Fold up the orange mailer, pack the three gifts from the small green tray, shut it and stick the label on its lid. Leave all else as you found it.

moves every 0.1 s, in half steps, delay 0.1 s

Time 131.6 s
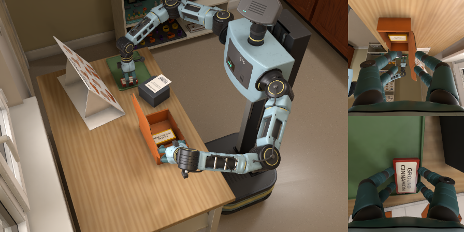C551 R447860613502600495533495406044t518471631i519531631m481531631r481470631e505780659 L502810467472570565408500460035t519526631i519474631m481474631r481526631e588796449

R522390462500498500500
R541396433
R563414405500496500500
R582444382e483480473
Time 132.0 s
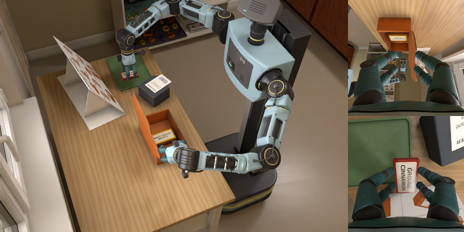C551 R450844608501600495534495406044t518471631i519531631m481531631r481470631e506775661 L502810467472570565408500460035t519526631i519474631m481474631r481526631e588796449

R600470365498496499500e475480460
R605492357500496497500
R606502349500496497500
R597508343498496499500
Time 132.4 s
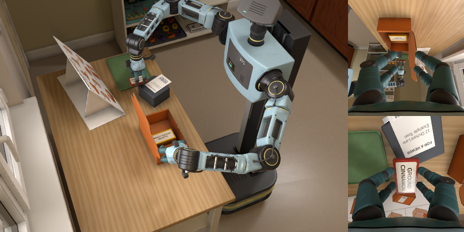C551 R464838588501600495535495407044t518471630i519531631m481531631r481470631e503772656 L502810467472570565408500460035t519526631i519474631m481474631r481526631e588796449

R589510335498496499500
R581510329498496499500e457498361
R575512327498496499500
R571510325498496499500
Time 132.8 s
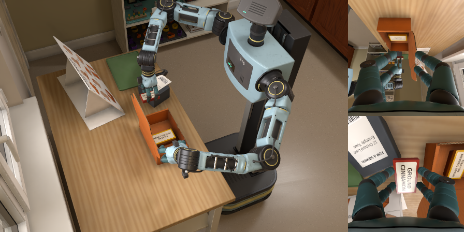C551 R479839562502600496537496407044t518471630i519531631m481531631r481470631e496772638 L502810467472570565408500460035t519526631i519474631m481474631r481526631e588796449

R570510326497496500500
R566510336497496500500e509510344
R558510357
R544506394497498500500
